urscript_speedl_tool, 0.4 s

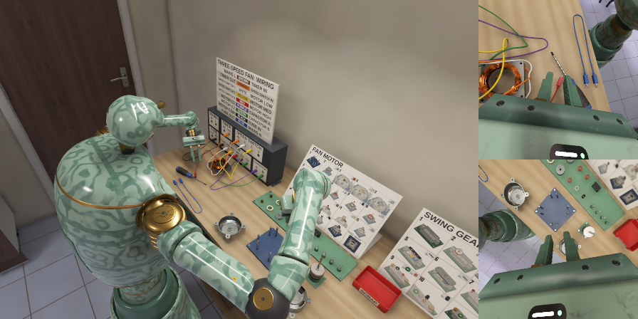R 194 645 552, -3 96 29, 100 0 10, 22. L -188 834 1092, 19 76 -63, -96 1 -29, 22. Base. Camera 932, 2 60 80, 100 -4 0

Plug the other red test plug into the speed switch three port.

speedl(in_tool([0.000, 0.000, 0.000, 0.00, 0.00, 0.00]), a=5) # right
rq_move(205) # right
speedl(in_tool([-0.044, 0.019, 0.054, -0.22, -0.01, 0.27]), a=5) # left
rq_move(205) # left
set_base([0.000, 0.000, 0.000])
